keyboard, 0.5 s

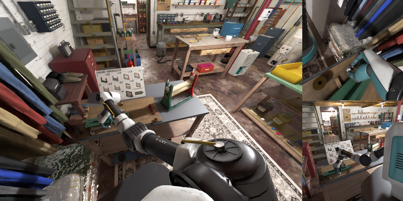R -296 638 375, 0 100 1, -71 0 -70, 6, tips 15 32 124, 16 62 125, 6 43 71, -10 40 64, -21 39 57. Base. Head -35 43. Camera 674, 1 71 70, 100 -2 0

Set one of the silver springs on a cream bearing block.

> r29 x6 middle 0 0 -4 ring 0 0 -5 little 0 0 -4
